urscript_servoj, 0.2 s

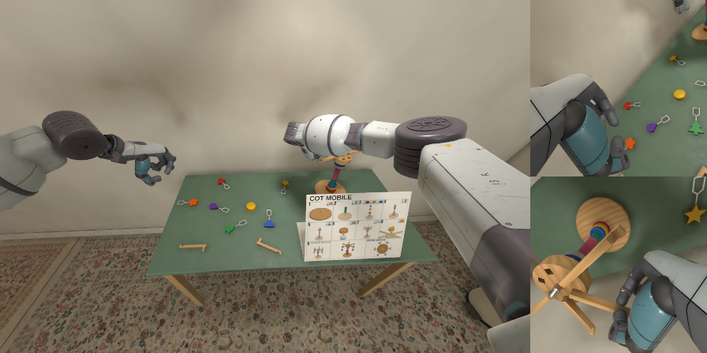R joints 100 25 -109 62 45 -78 -66, 929 -347 269, 51 -85 -7, 2 9 -100, 0, tips 24 43 133, 28 71 136, 9 55 80. L joints 75 76 -59 121 70 -60 23, 620 331 366, 1 1 -100, -92 39 0, 8, tips 24 -38 133, 26 -78 135, 9 -54 92. Torso joints 528. Base. Head -2 43. Camera 161 -3 788, 73 -3 -69, -4 -100 0
servoj([1.7420, 0.4283, -1.9071, 1.0839, 0.7894, -1.3686, -1.1567]) # right
rq_move(255) # right
set_thumb([0.024, 0.043, 0.133]) # right
set_index([0.028, 0.071, 0.136]) # right
set_middle([0.009, 0.055, 0.080]) # right
servoj([1.3050, 1.3217, -1.0332, 2.1093, 1.2170, -1.0429, 0.4040]) # left
rq_move(239) # left
set_thumb([0.024, -0.038, 0.133]) # left
set_index([0.026, -0.078, 0.135]) # left
set_middle([0.009, -0.054, 0.092]) # left
set_torso([0.528])
set_base([0.000, 0.000, 0.0000])
set_head([-0.0416, 0.7563])

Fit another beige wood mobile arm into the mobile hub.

servoj([1.7342, 0.4065, -1.8984, 1.0335, 0.8025, -1.3841, -1.1539]) # right
set_thumb([0.026, 0.046, 0.132]) # right
set_index([0.028, 0.066, 0.134]) # right
servoj([1.3045, 1.3226, -1.0330, 2.1102, 1.2175, -1.0412, 0.4045]) # left
set_middle([0.009, -0.054, 0.093]) # left
